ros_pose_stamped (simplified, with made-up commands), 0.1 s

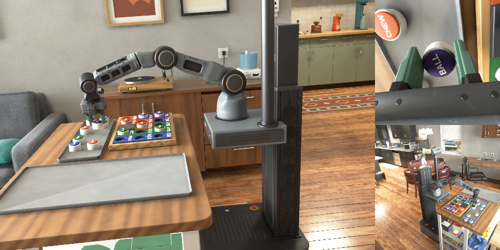R 671 12 878, -1 -31 -95, -100 3 0, 45. Base. Camera 337 1562 1291, -4 -96 -29, -100 6 -7
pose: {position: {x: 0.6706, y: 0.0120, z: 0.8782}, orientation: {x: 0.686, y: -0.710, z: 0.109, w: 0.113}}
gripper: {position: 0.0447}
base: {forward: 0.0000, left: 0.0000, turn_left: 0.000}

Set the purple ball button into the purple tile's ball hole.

pose: {position: {x: 0.6440, y: 0.0028, z: 0.8901}, orientation: {x: 0.677, y: -0.719, z: 0.108, w: 0.115}}
gripper: {position: 0.0350}
